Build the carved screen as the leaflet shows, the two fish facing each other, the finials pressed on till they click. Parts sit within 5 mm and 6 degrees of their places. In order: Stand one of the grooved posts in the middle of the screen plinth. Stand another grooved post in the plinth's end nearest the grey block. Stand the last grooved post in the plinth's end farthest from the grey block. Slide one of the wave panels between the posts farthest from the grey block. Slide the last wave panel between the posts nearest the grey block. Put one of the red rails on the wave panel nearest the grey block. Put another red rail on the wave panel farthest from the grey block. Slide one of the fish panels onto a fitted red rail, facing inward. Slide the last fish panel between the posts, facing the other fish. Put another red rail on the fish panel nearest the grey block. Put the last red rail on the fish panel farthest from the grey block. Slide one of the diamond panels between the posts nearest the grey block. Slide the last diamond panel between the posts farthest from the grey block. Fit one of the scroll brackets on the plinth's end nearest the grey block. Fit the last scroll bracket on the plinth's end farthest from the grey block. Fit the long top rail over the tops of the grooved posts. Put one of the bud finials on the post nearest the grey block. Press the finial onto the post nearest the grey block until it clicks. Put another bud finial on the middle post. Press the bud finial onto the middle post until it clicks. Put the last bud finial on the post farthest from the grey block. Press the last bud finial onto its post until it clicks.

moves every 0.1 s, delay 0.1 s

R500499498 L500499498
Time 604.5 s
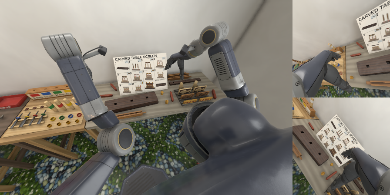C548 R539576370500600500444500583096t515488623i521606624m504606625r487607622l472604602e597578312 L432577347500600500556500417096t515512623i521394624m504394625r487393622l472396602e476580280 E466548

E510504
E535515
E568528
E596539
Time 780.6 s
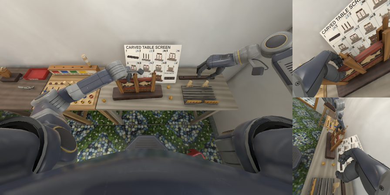C562 R577601339491600503408491537030t515524624i524569625m506570625r490540566l479539560e626565258 L471630357499600501503501400013t515467624i524438625m506439626r490457556l478459551e402592296 E500562

R509512498500508500500t500504500i500496500m500495499 Lt500493498i499503499m500504498
R519524497499516499500m500495499 Lt500501500i500501500m500501500
R523529495499519499500i500496500m500495500e499512476 Lt500502500i500498500m500498500
R523529496499519499500t500503500i500496500m500496500e499508477 L499496498t500502500i500497500m500497500
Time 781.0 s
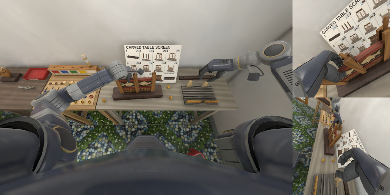C562 R583608339492600504414492551023t515527624i524566625m506565625r490540566l479539560e626568253 L471630357499600501503501400016t515469624i524438625m506439626r490457556l478459551e402592296 E500562

R522529496499518499500t500503500 L499481499t500503500i500496500m500496500
R522529496499518499500t500503500m500498500 L499465500t500506500i500494500m500493500r500501502l500501501e500483512
R523529496499519499500t500501500 L500458499i500496500r500503503l500502505e500478515
R523529497499519499500t500506499i500497499m500497499r500500498l500501498 L499457498r500502506l500501504
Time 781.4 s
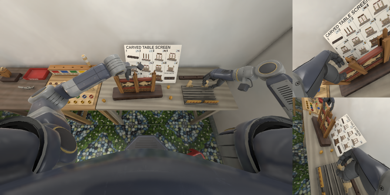C562 R593621337494600503432494573016t515531624i524562625m506562625r490540566l479539560e625572243 L471620357499600501503501400026t515473624i524432625m506432626r490458557l478459552e402589298 E500562

R522528497499518498500t500501500i500499500m500499500r499500500l500500499 L496461498500502500500m500499500r500501504
R522528496499518498500t500505499i500498500m500498500r500500499l500500499 L490467497500504500500l501501504
R522528496499519499500t500499500i500501500m500501500r500500501l500500501e496506489 L477476494501508499500r500500502l501501504
R522529496499519499500t500498501m500502501e497505492 L465483491503512499500r500500502
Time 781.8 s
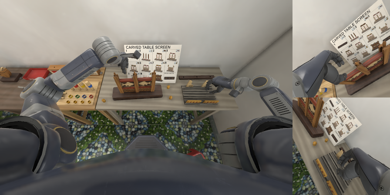C562 R605636336497600502458496591011t515534623i524560625m506560625r490540565l479539559e622577235 L466604356500600502496502400030t515475624i524431625m506430626r490460562l479461558e397581299 E500562

R522528496499518498500i500502501e497506494 L457487489503515498500r500500502e466504455
R522528496499518498500i500501501e496508496 L455489488503516498500r500500502l500500501e469506450
R523528497499519499500e497507498 L454490489503517498500r500500502
R522529497499518499500 L453491489503518498500
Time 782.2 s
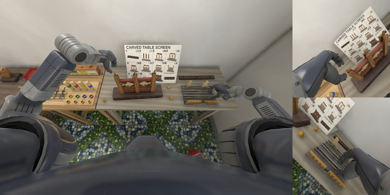C562 R614647335499600501482498598015t515532625i524562626m506562626r490540566l479539560e622580233 L451599352503600506476507403030t515475624i524431625m506430626r490460565l478461559e387582284 E500562

R518523498499514499500 L452490489503518498500
R512516498500510499500 L452491488503518499500
R506508498500506499500 L452491488503518499500
L452491488503518498500
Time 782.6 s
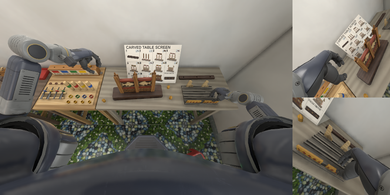C562 R621657334500600500502500600015t515531625i524562626m506562626r490540566l479539560e620584233 L427595347508599510449512415030t515475624i524431625m506430626r490460566l478461560e381587261 E500562

L452491488503519498500e497498485
L452491488503519499500e495493491
L452490488503518499500e495490498
L455490489503517499500e495488503
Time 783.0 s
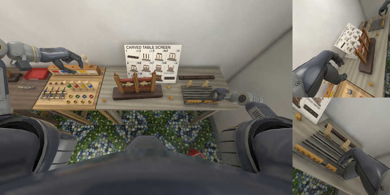C562 R621656334500600500502500600015t515531625i524562626m506562626r490540566l479539560e620584233 L407590343514598511428518433030t515475624i524431625m506430626r490460566l478461560e379585257 E500562

L463492491503514499500e496488505
L474495493502511500500e497490505
L487497496501506500500
hold
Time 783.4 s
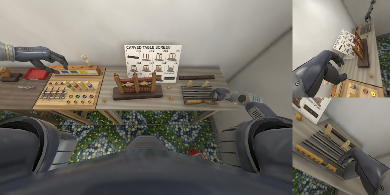C562 R621656334500600500502500600015t515531625i524562626m506562626r490540566l479539560e620584233 L395588340518598512419521446030t515475624i524431625m506430626r490460566l478461560e378582258 E500562

hold
hold
hold
hold
L500500499
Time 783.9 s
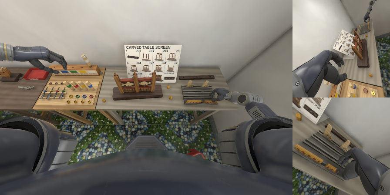C562 R621657334500600500502500600015t515531625i524562626m506562626r490540566l479539560e620584233 L395588340517598512419521446030t515475624i524431625m506430626r490460566l478461560e378581258 E500562

L500501498
hold
L500500499
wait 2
R501510499
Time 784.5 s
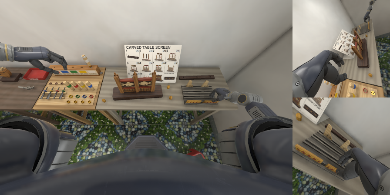C562 R621656334500600500502500600015t515531625i524562626m506562626r490540566l479539560e620584233 L395589340517598512419521446030t515475624i524431625m506430626r490460566l478461560e378582258 E500562

R502520499
R501522499
R500519499t500505500i500495500m500495500
R500514499t500506500i500494500m500494500
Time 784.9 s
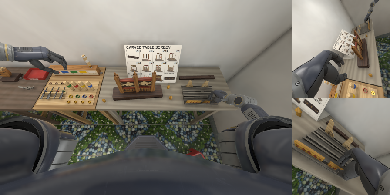C562 R622664334500600500502500600015t515532625i524562626m506562626r490540566l479539560e619587234 L395589340517598512419521446030t515475624i524431625m506430626r490460566l478461560e378582258 E500562

R500510499t500506500i500494500m500494500
R500505499t500505500i500493500m500494500
Rt500502499i500498499m500498499
Rt501508497i499496498m500497498r500500499l500500499
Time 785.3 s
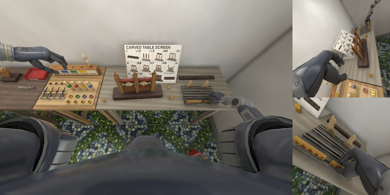C562 R622668334500600500502500600005t515536625i524555627m506556627r490540566l479539560e618590235 L395589340517598512419521446030t515475624i524431625m506430626r490460566l478461560e378582258 E500562

R501500499500499500500t501514495i498495497m499495497r500500497l500500497
Rt502516494i498493497m499493496l501500497
R500499499r500500497
R500497499i499492497r500500497l501501498e502496500
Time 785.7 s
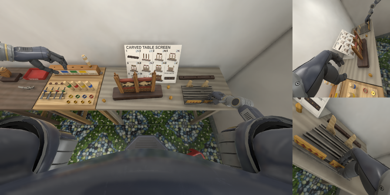C562 R622668334500600500501500600003t515538624i524556626m506556625r490540563l479539557e618590235 L395589340517598512419521446030t515475624i524431625m506430626r490460566l478461560e378582258 E500562

R500488497l501501498e504491497
R501478493r500500497l500500498e505487491
R502473480t501514495i498492497l500500498
R499471470r500501497l500500498e500479469
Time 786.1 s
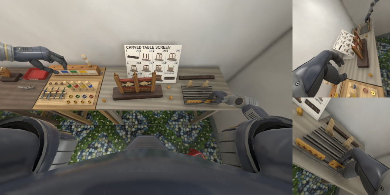C562 R622661332500600500501500600003t515538624i524556626m506556625r490540560l479540554e619586233 L395588340517598512419521446030t515475624i524431625m506430626r490460566l478461560e378581258 E500562

R490470472e506463477
R479471480500499500500l500501498e512449490
R472472487e511450498
R469471491r499501499e507458501
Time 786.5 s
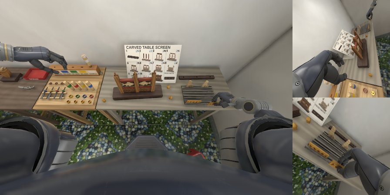C562 R614647321501600501500499600003t515537624i524556625m506556625r490541557l478541552e622566223 L395589340517598512419521446030t515475624i524431625m506430626r490460566l478461560e378582259 E500562

R465470496e505467503
R461469501500499501500e505472512
R457469505r500501499l500501499e506478516
R456470507e505492518
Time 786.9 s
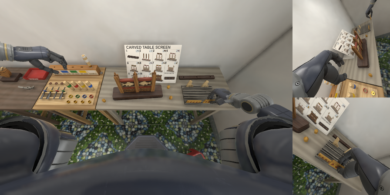C562 R600636321501600501499499600003t515537624i524556625m506556625r490542557l478541551e624556225 L395589340517598512419521446030t515475624i524431625m506430626r490460566l478461560e378582259 E500562

R455470508
R455470508500499500500
R456469508
R456469507e505494542
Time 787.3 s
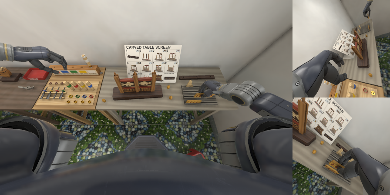C562 R580622325501600501498499600003t515537624i524556625m506556625r490542556l478542550e626555234 L395588340517598512419521446030t515475624i524431625m506430626r490460566l478461560e378582258 E500562

R456470507499499501500e503496548 Le500500500
R456470508
R456469508500499500500
R456469507
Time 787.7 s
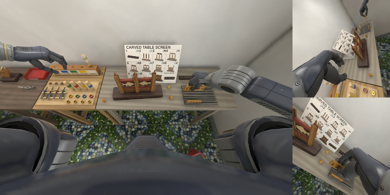C562 R561609329500600500497500600003t515537624i524556625m506556625r490542556l478542550e628553254 L395588340517598512419521446030t515475624i524431625m506430626r490460566l478461560e378581258 E500562

R455470507e483480561
R455470507500499500500e474477560
R456471508e471488557
R456474509e468496554
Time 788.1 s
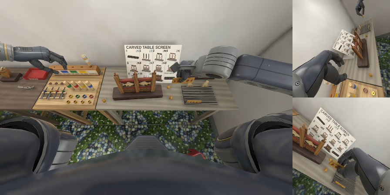C562 R539594333501600501496499600003t515537624i524556625m506556625r490542556l478542550e617544287 L395589340517598512419521446030t515475624i524431625m506430626r490460566l478461560e378582258 E500562

R457481512500499501500
R459487514
R460495517500499500500
R461501519
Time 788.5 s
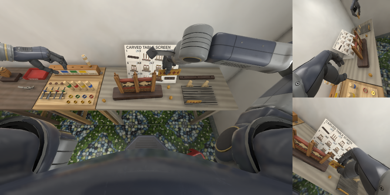C562 R522588338500600500495500600003t515537624i524556625m506556625r490542556l478542550e605542302 L395589340517598512419521446030t515475624i524431625m506430626r490460566l478461560e378582258 E500562

R462508522e462500527
R463515525e464503523
R464521527501499500500
R466524527
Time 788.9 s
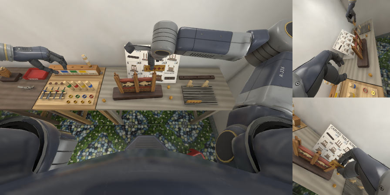C562 R503594350501600500494500600003t515537624i524556625m506556625r490542556l478542550e584543316 L395588340517598512419521446030t515475624i524431625m506430626r490460566l478461560e378581258 E500562

R473521523501499501500
R482516516
R492508508t502514495i498491497m500493497r500501500
hold
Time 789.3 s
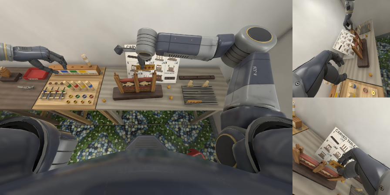C563 R495601358500600500494500600003t515537624i524555625m506556625r490542556l478542550e576547320 L395588340517598512419521446030t515475624i524431625m506430626r490460566l478461560e378581258 E500562

hold
hold
R501500499
hold
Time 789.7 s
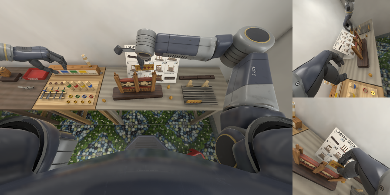C562 R494601358500600501494499600003t515537624i524555626m507556625r490543556l478542550e575548320 L395588340517598512419521446030t515475624i524431625m506430626r490460566l478461560e378581258 E500562

hold
R502499499
hold
hold
hold
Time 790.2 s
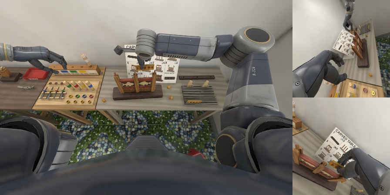C562 R494602358500600501494499600003t515537624i524555626m507556625r490543556l478542550e575548320 L395588340517598512419521446030t515475624i524431625m506430626r490460566l478461560e378581258 E500562

R501502499
R501506499501501500500
R501508499e497502501
R501509499502501500500e497502501
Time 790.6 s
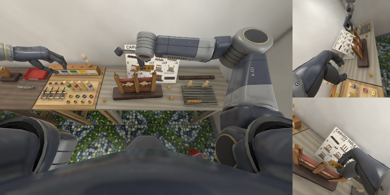C562 R494604358500600501494499600003t515537624i524555626m507556625r490543556l478542550e575549320 L395588340517598512419521446030t515475624i524431625m506430626r490460566l478461560e378581258 E500562

R502512499e497505501
R501516498e498508501
R501516499e498509501
R501514499e498509501
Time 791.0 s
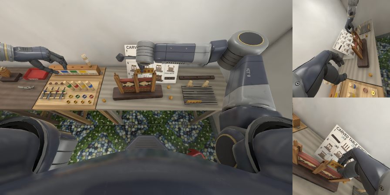C562 R494611359500600503495497600003t515537624i524555626m507556625r490543556l478542550e574552321 L395589340517598512419521446030t515475624i524431625m506430626r490460566l478461560e378582258 E500562

R501510499e499505500
R501507499
hold
hold
